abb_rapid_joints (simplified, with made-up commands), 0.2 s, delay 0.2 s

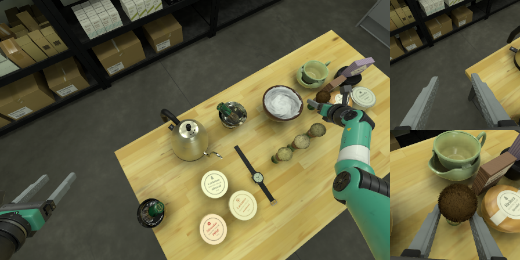R joints 55 35 44 -156 40 -35, 385 -645 44, 58 -39 -71, -55 -83 0, 46. L joints 23 22 118 -150 102 -28, 456 263 239, 66 -25 -71, -36 -93 0, 58. Torso joints 365. Base. Head -26 69. Camera 250 -24 736, 33 -16 -93, -44 -90 0
T_ROB_R: MoveAbsJ [55.4,35.3,44.2,-155.9,39.9,-35.1], v10, fine, tool0;
T_ROB_R: g_MoveTo 45.7;
T_ROB_L: MoveAbsJ [22.9,22.0,117.9,-149.8,102.3,-27.6], v10, fine, tool0;
T_ROB_L: g_MoveTo 58.0;
Set_torso [365.2];
Set_base [0.0,0.0,0.0];
Set_head [-25.9,68.7];

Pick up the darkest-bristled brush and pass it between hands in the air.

T_ROB_R: MoveAbsJ [55.5,35.3,44.3,-155.9,40.0,-35.1], v10, fine, tool0;
T_ROB_R: g_MoveTo 17.7;
Set_head [-25.8,68.7];
